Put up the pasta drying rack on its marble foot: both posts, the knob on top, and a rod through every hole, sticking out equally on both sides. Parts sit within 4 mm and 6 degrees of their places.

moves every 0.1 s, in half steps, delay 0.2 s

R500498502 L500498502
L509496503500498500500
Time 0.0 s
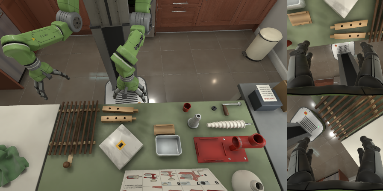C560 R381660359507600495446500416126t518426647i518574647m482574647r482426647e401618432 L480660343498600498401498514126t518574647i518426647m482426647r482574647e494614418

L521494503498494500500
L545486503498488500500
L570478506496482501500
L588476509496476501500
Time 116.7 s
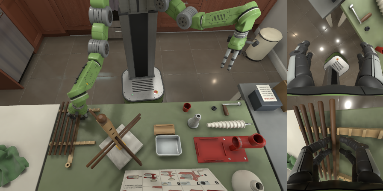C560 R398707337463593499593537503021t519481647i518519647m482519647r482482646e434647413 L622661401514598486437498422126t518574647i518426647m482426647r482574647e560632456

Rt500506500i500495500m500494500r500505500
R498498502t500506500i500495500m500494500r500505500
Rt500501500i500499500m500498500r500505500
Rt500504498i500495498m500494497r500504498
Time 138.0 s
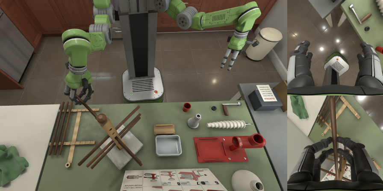C560 R430640326474592471565539565007t518488646i518511647m482512646r482489647e445622409 L622661401514598486437498422126t518574647i518426647m482426647r482574647e560632456

R550498454
R550498454498500500500
R550498456
R550498456
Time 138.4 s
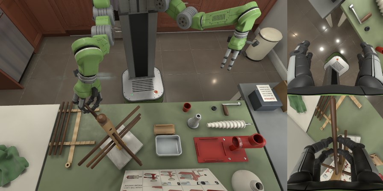C560 R441640315473592472565539565007t518488646i518511647m482512646r482489647e451617400 L622661401514598486437498422126t518574647i518426647m482426647r482574647e560632456

R545496461
R538496468
R525498478
R512498488
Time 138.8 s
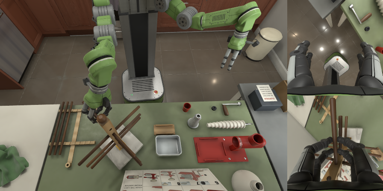C560 R452640306473592472565539565007t518488646i518511647m482512646r482489647e456611393 L622661401514598486437498422126t518574647i518426647m482426647r482574647e560632456

hold
hold
hold
hold
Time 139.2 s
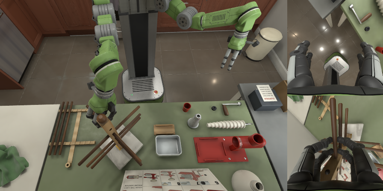C560 R455640303473592471565539565007t518488646i518511647m482512646r482489647e457610392 L622661401514598486437498422126t518574647i518426647m482426647r482574647e560632456

hold
hold
R496498503
hold
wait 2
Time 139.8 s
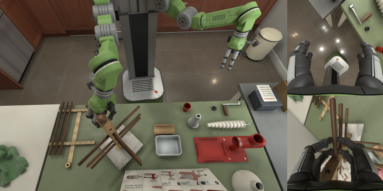C560 R454640303473592471565540565007t518488646i518511647m482512646r482489647e457610392 L622661401514598486437498422126t518574647i518426647m482426647r482574647e560632456

Rt500503499i500495498m500495498r500505498
Rt500499500i500499500m500499500r500501500
Ri500501500m500501500r500499500
Rt500499500i500502500m500502500r500498500
Rt500498500i500503500r500498500
Rt500497500i500503500m500503500r500497500
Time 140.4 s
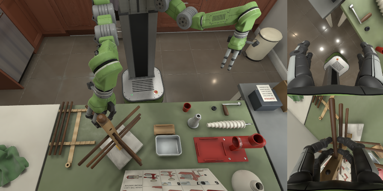C560 R454640303473592471565540565010t518486646i518513647m482514647r482487647e457610392 L622661401514598486437498422126t518574647i518426647m482426647r482574647e560632456

Rt500495500i500506500m500505500r500494500
Rt500497500m500504500
Rt500498500
hold
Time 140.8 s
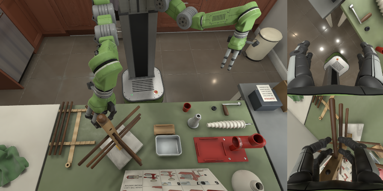C560 R454640303473592471565540565020t518482646i518518647m482518647r482482647e457610392 L622661401514598486437498422126t518574647i518426647m482426647r482574647e560632456

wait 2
R499492506
R500482510
R501468518
R496456525502502500500
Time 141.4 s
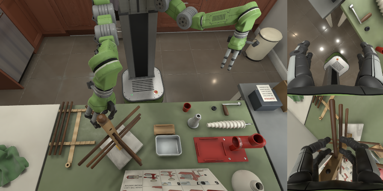C560 R454638304473592470565540565022t518481646i518519647m482519647r482481647e457610393 L622661401514598486437498422126t518574647i518426647m482426647r482574647e560632456

R481448533502506500500
R462446542502510500500
R443460553504514499500
R428476559504518501500
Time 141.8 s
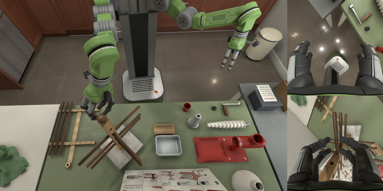C560 R451628310472592472568539562022t518481646i518519647m482519647r482481647e455606395 L622661401514598486437498422126t518574647i518426647m482426647r482574647e560632456

R421498564506520501500
R423518566506522501500e465506548 Le502502498
R427536564504522499500e467518549
R428550561504520499500e470536545
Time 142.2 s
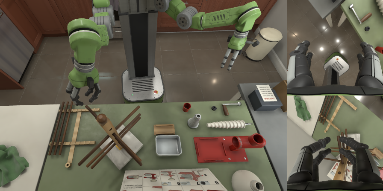C560 R434628326469593479577538552022t518481646i518519647m482519647r482481647e448607404 L622661401514598486437498422126t518574647i518426647m482426647r482574647e560632456

R431562555504520501500e474544542
R432570549502520502500
R436574542502520502500
R437580538502520502500
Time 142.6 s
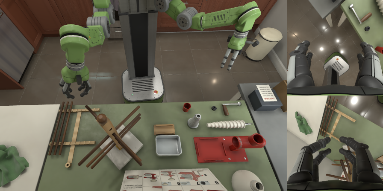C560 R421639336466593483583538542022t518481646i518519647m482519647r482481647e442617415 L622661401514598486437498422126t518574647i518426647m482426647r482574647e561633456

R440582529502520500500
R439584523500522500500
R440584515500522500500
R440584507500520500500
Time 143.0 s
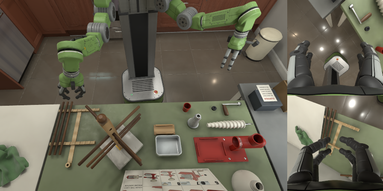C560 R406660343464593490589537527022t518481646i518519647m482519647r482481647e438629419 L622661401514598486437498422126t518574647i518426647m482426647r482574647e561633456

R441584499498520500500
R442584491498520500500
R442582480498520500500
R446576474498518500500
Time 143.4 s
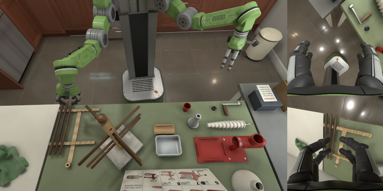C560 R395676342463593496592537515022t518481646i518519647m482519647r482481647e433637418 L622661401514598486437498422126t518574647i518426647m482426647r482574647e561633456

R454570477498516500500
R467562481496512501500
R482544489
R493524495
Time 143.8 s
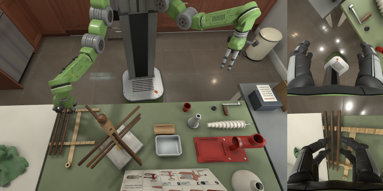C560 R385692337463593500593537503022t518481646i518519647m482519647r482481647e428639412 L621661401514598486437498422126t518574647i518426647m482426647r482574647e561633456

R500510498
hold
hold
R500498502
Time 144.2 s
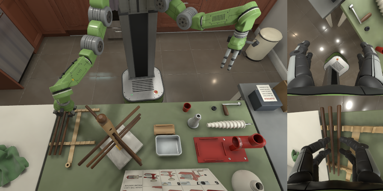C560 R384696336463593499593537503022t518481646i518519647m482519647r482481647e428639411 L622661401514598486437498422126t518574647i518426647m482426647r482574647e561633456

hold
R500506502
R500514502
R500526502500500502500
R500536502
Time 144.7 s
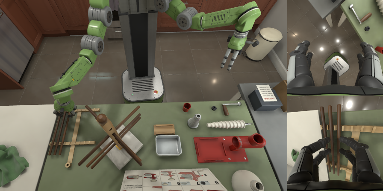C560 R384697336463593499593537503022t518481646i518519647m482519647r482481647e428640411 L622661401514598486437498422126t518574647i518426647m482426647r482574647e561633456

R500536502
R500530502
R500520502
R500510502
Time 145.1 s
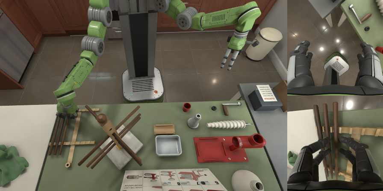C560 R384704336462593500593538503022t518481646i518519647m482519647r482481647e428642411 L622661401514598486437498422126t518574647i518426647m482426647r482574647e561633456

R500504502
hold
hold
hold
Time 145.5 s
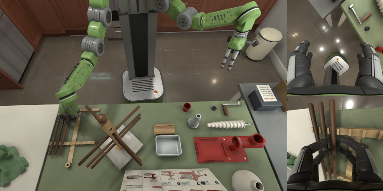C560 R384707336462593499593538503022t518481646i518519647m482519647r482481647e428642411 L622661401514598486437498422126t518574647i518426647m482426647r482574647e561633456

hold
R500498502
R502498502
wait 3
R498498502t500505500i500494499m500495500r500506499
R496498501
R494498501t500505500i500494499m500495500
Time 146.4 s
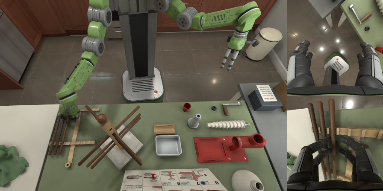C560 R384707336462593499593538503022t518481646i518519647m482519647r482481647e428642411 L622661401514598486437498422126t518574647i518426647m482426647r482574647e561633456

R494500503t500505500i500495500m500495500r500505500
Rt500505500i500495500m500495500r500504500
Rt500502500i500501500m500495500r500504500
Rt500502499i500496499m500496499r500503499
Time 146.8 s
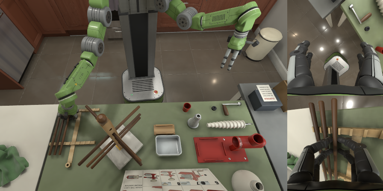C560 R383707336462593499593538503010t518487647i518513647m482513647r482487647e428642411 L622661401514598486437498422126t518574647i518426647m482426647r482574647e561633456

Rt500506497i500491496m500491496r500508496
Rt500507497i500489496m500490495r500510496
hold
R500496502
R500488502r500509496
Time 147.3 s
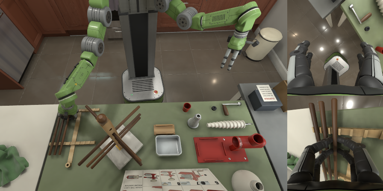C560 R383707336462593499593538503007t518488646i518512646m482511646r482488646e428642411 L622661401514598486437498422126t518574647i518426647m482426647r482574647e561633456

R500478502
R505462503
R515450508498504498500
R537448519497508496500
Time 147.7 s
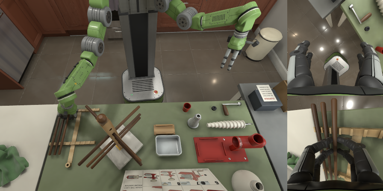C560 R384702336462593499593538503007t518488646i518512646m482512646r482488646e428641412 L621661401514598486437498422126t518574647i518426647m482426647r482574647e561633456

R559452532497512492500
R579458541495516491500
R590462545492520489500
R594464549494520487500
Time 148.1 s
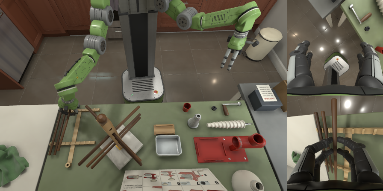C560 R393693341466594498594534495007t518488646i518512646m482512646r482488646e433643418 L621661401514598486437498422126t518574647i518426647m482426647r482574647e561633456

R596464548494520485500
R596464546494522485500
R594464547496524484500
R594462545496524484500
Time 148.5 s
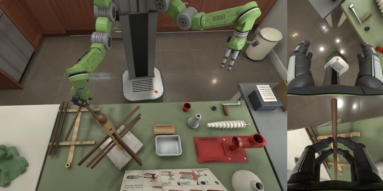C560 R417684352475597496595524477007t518488646i518512646m482512646r482488646e439645428 L622661401514598486437498422126t518574647i518426647m482426647r482574647e561633456

R596462544493524483500
R596462544493526481500
R593460543495526479500
R593458541494528477500
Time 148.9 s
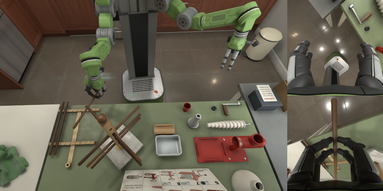C560 R435677360484599494592513462007t518488646i518512646m482512646r482488646e444644436 L622661401514598487437498422126t518574647i518426647m482426647r482574647e561633456

R592458537494528475500
R592458531494528475500
R588456523492528473500
R585452512492526471500
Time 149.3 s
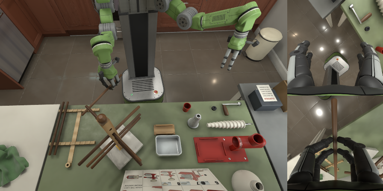C560 R456668368499599490583495444007t518488646i518512646m482511646r482488646e446640442 L622661401514598486437498422126t518574647i518426647m482426647r482574647e561633456

R583450498492524471500
R582446478492520473500
R579444462492514477500
R575444448491506483500
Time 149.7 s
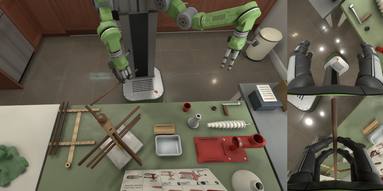C560 R477656367517597481566474430007t518488646i518512646m482511646r482488646e449640440 L622661401514598486437498422126t518574647i518426647m482426647r482574647e561633456

R574444440492500487500
R574446438493496491500
R574446438493492495500
R574448442491490497500
